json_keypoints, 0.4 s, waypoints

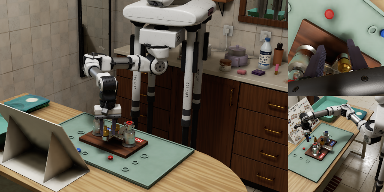R 790 -28 124, 0 0 -100, 51 -86 0, 40. Base. Camera 2271 661 935, -88 -31 -36, -35 94 3
{"arm": {"points": [790.4, -27.8, 244.2, 774.9, -1.9, 124.3, 805.2, -53.4, 124.1]}, "base": [0.0, 0.0, 0.000]}

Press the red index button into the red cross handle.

{"arm": {"points": [825.6, -0.3, 188.0, 810.9, 26.0, 68.0, 841.2, -25.6, 68.0]}, "base": [0.1, 0.0, 0.000]}
